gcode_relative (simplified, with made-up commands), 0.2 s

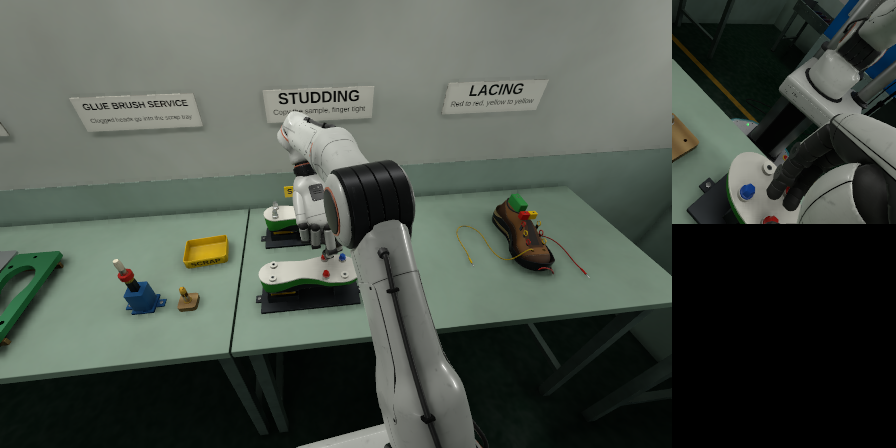R 595 30 170, 0 0 -100, -99 -14 0, 22, tips 21 45 177, 34 88 178, 9 88 178, -14 57 94, -31 55 85. Base. Camera 24 139 761, 73 -17 -67, -22 -97 0

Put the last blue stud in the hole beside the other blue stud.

G91 G1 X-5.8 Y-41.5 Z4.5 A0.0 B0.0 C12.5 S21.9
